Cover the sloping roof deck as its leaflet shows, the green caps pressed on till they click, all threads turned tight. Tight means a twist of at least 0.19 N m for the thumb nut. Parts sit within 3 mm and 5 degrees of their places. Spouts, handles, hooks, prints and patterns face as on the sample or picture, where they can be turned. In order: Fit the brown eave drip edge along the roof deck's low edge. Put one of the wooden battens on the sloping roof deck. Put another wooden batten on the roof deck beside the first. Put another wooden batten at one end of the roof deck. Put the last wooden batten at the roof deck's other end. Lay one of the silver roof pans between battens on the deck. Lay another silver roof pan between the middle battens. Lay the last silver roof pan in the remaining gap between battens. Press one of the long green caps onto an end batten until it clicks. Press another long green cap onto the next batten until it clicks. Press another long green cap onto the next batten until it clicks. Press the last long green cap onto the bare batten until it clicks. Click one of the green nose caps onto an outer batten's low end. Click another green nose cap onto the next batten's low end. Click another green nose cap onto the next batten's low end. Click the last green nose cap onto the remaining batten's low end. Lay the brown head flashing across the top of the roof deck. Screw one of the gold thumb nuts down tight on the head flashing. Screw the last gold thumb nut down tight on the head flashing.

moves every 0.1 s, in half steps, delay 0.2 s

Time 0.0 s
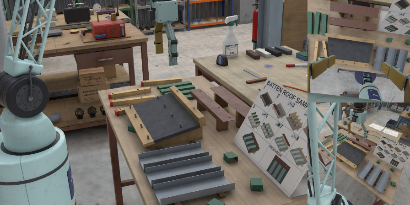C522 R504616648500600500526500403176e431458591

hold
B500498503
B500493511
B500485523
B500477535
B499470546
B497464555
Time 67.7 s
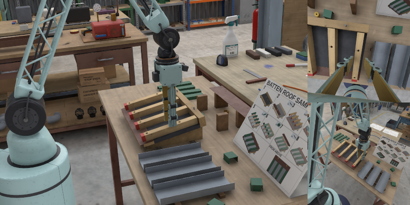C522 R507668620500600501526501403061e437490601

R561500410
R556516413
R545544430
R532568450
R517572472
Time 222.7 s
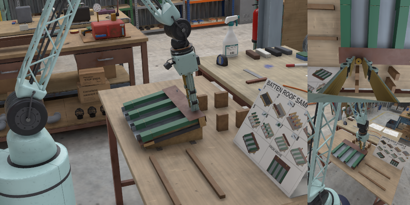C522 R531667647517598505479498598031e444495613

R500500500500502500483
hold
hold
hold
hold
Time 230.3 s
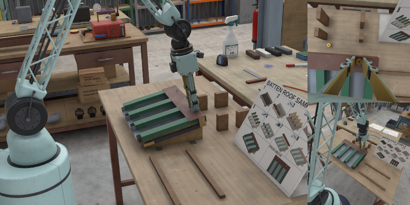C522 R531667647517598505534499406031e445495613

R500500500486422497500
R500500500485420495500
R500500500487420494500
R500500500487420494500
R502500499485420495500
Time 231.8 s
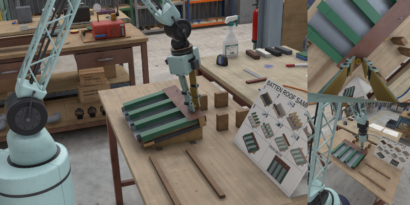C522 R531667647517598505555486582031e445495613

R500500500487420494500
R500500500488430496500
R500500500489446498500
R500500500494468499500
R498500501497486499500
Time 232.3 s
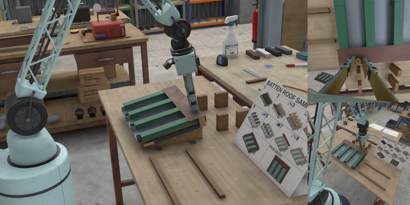C522 R531667647517598505485497599031e445495613

hold
R500500500500502500483
hold
hold
hold
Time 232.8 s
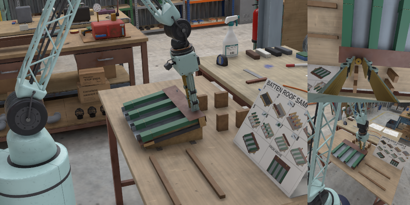C522 R531667647517598505480498598031e445495613

hold
hold
hold
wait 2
R501500502503512501500
R501500502506532501500
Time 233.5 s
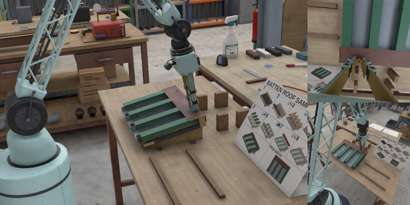C522 R531667647517598505480499598023e445495613

R501500502511554502500
R501500502514570503500
R501500502515578505500
R499500503515582505500
R499500503515582505500
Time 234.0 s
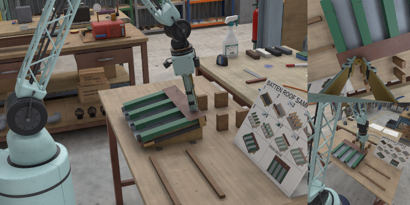C522 R531667647517598505523491597023e445495613

R499500503515582505500
R501500502515580505500
R501500502515580505500
R499500503515582505500
R499500503515582505500
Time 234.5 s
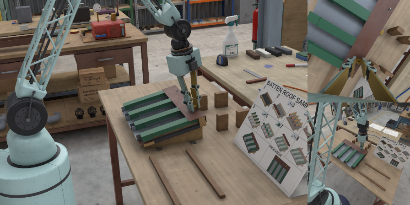C522 R531667647517598505586483548023e445495613

R499500503515582505500
R501500502515582505500
R501500502515582505500
R502500503515580505500
R502500503515580505500
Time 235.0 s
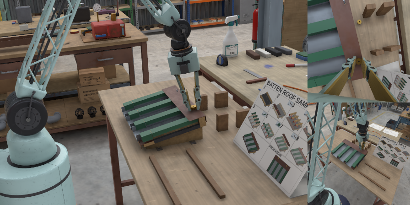C522 R531668646517598505595485474023e444495613

R502500503515582505500
R501500502515582505500
R501500502515580505500
R501500502515580505500
R501500502515582505500
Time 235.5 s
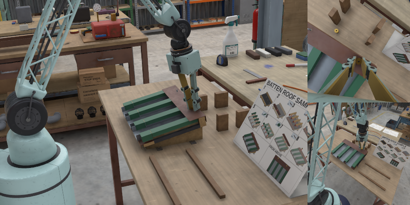C522 R531668647517598505552495415023e445495613

R501500502515582505500
R501500502515580505500
R501500502515580505500
R501500502517582503500
R501500502517582503500
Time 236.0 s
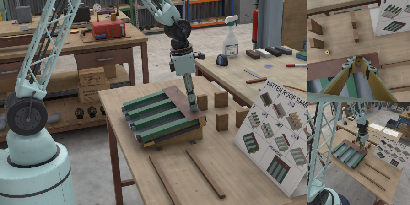C522 R531668647517599504481508402023e445496613

R501500502515580505500
R501500502515580505500
R501500502515582505500
R501500502514582503500
R501500502514580503500
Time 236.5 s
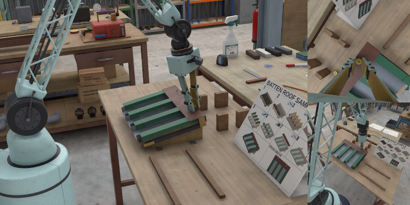C522 R531668647517598505424516437023e445496613

R501500502515580505500
R501500502515580505500
R501500502515580505500
R501500502514582503500
R501500502515580505500
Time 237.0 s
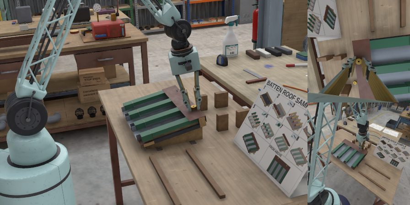C522 R531668647517598505402516515023e445496613

R501500502515580505500
R501500502514574503500
R501500502511554502500
R501500502507534503510
R501500502504522502508
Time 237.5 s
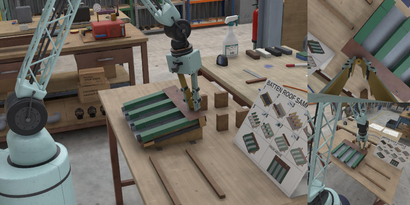C522 R531668647517598505433508574023e445496613

R501500502503514501500
hold
R500500500500502500500
hold
hold
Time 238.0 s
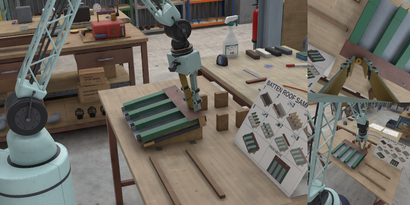C522 R531668647517598505442506581031e445496613

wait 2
R500500500497478499500
R500500500493456497500
R500500500491438497500
R498500501488426496500
R500500500485420495500
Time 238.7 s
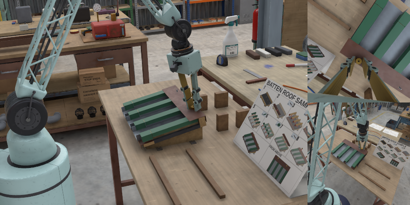C522 R531668647517598505430508571031e445496613

R500500500485418495500
R500500500487420494500
R500500500488420496500
R500500500486420497500
R500500500485420495500
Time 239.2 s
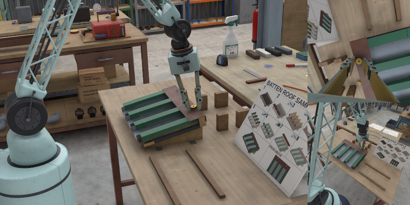C522 R531668647517598505402517499031e445496613

R500500500485420495500
R500500500487418494500
R502502499486418497500
R499500498486420497500
R500500500485420495500
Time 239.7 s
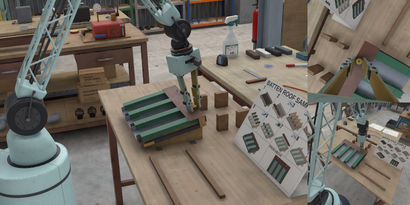C522 R531668647517598505430516430031e445496613

R500500500487420494500
R500500500487420494500
R500500500486420497500
R498498501486420497500
R500500500485420495500
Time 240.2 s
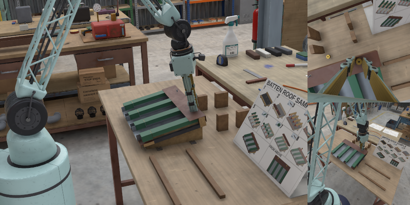C522 R531668647517598505497506400031e445496613

R500500500487420494500
R500500500487420494500
R502500499486420497500
R500500500486420497500
R500500500485420495500
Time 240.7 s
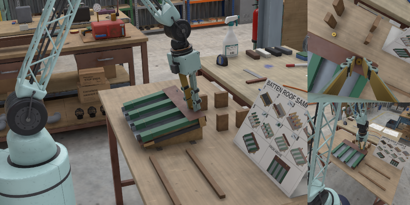C522 R531668647517598505560494420031e445495613

R500500500487420494500
R501500502487420494500
R500500500486420497500
R497500499486420497500
R502502499485420495500
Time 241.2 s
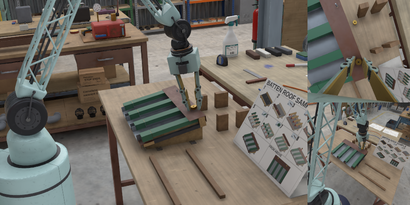C522 R531668647517598505598483490031e445496613

R500500500487418494500
R500498500487418494500
R500500500485420495500
R500500500486420497500
R500500500486420497500
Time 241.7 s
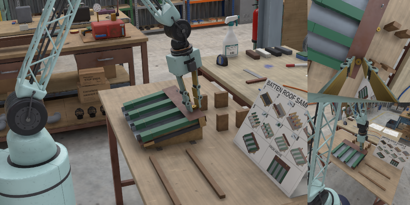C522 R531668647517598505577483562031e445496613

R502500499488420496500
R501502502487420494500
R500500500487420494500
R498498501488430496500
R500500500491446497500
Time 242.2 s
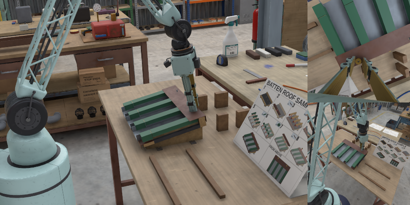C522 R531668647517598505513492599031e445496613

R500500500494466499500
hold
hold
R500502500500500500483
hold
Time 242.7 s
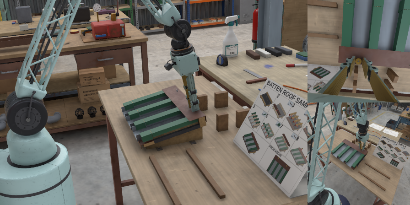C522 R531668647517598505478498598031e445496613

R500500500
hold
hold
R501498502503514501500
R499498503506534501500
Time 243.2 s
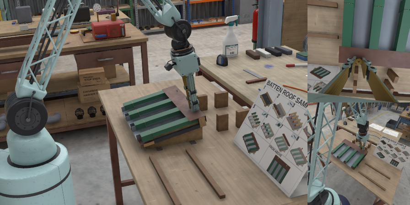C522 R531668647517598505478498598023e445496613

R499498503509556503500
R499498503512570504500
R499498503515580505500
R499498503515582505500
R499498503515582505500
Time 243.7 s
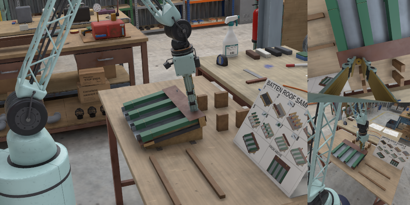C522 R531668647517599505522492597023e445496613

R499498503515580505500
R499498503514582503500
R499498503514582503500
R499498503515582505500
R499498503518582505500
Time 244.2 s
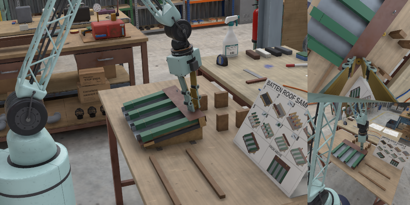C522 R531668647517598504582483555023e445496614

R499498503517582503500
R501498502514582503500
R499498503512582504500
R499498503515580505500
R499498503517582503500
